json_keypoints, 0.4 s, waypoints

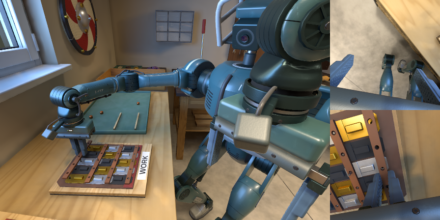R 592 -223 53, 0 0 -100, 80 -60 0, 13. L 415 243 250, 0 0 -100, 0 -100 0, 110. Base. Camera 613 307 455, -52 -72 -46, -82 58 2
{"right": {"points": [592.8, -223.7, 172.8, 579.2, -213.6, 52.8, 605.5, -233.2, 52.7]}, "left": {"points": [414.8, 243.0, 370.2, 414.8, 177.9, 250.3, 414.7, 307.9, 250.2]}, "base": [0.0, 0.0, 0.000]}

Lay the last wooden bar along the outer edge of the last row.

{"right": {"points": [592.8, -223.5, 159.0, 584.3, -217.3, 39.0, 600.4, -229.3, 39.0]}, "left": {"points": [414.7, 243.0, 370.3, 414.8, 177.9, 250.4, 414.7, 307.9, 250.2]}, "base": [-0.1, -0.1, 0.000]}
